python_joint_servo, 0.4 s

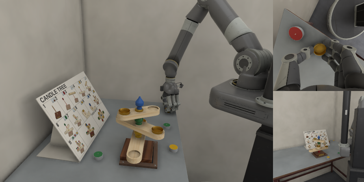R joints 17 40 17 124 -35 25 -141, 476 -6 25, -3 2 -100, -93 36 4, 38, tips 0 -27 174, 30 23 176, 0 34 178, -30 23 176. Torso joints 784. Base. Camera -168 933 544, 66 -66 -34, -70 -71 3
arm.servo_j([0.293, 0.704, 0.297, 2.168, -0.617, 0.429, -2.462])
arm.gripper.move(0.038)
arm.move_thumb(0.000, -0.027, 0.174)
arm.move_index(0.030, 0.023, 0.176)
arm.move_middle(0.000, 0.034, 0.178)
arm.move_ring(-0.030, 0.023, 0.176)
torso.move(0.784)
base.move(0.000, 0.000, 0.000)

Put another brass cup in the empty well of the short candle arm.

arm.servo_j([0.313, 0.667, 0.323, 2.181, -0.610, 0.460, -2.481])
arm.gripper.move(0.024)
arm.move_thumb(0.000, -0.029, 0.175)
arm.move_index(0.030, 0.028, 0.177)
arm.move_middle(0.000, 0.027, 0.177)
arm.move_ring(-0.030, 0.028, 0.178)
